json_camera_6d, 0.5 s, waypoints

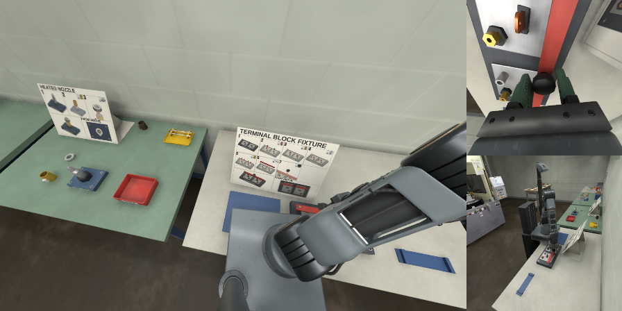R 427 237 648, 1 56 83, -22 -81 55, 43. Base. Camera 759, 0 -56 -83
{"arm": {"position": [0.427, 0.237, 0.648], "rotation": [-0.976, 0.186, -0.115, -0.218, -0.808, 0.547], "gripper": 0.043}, "base": [0.000, 0.000, 0.000]}

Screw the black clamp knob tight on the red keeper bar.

{"arm": {"position": [0.427, 0.237, 0.648], "rotation": [-0.964, 0.226, -0.142, -0.266, -0.798, 0.541], "gripper": 0.000}, "base": [0.000, 0.000, 0.000]}
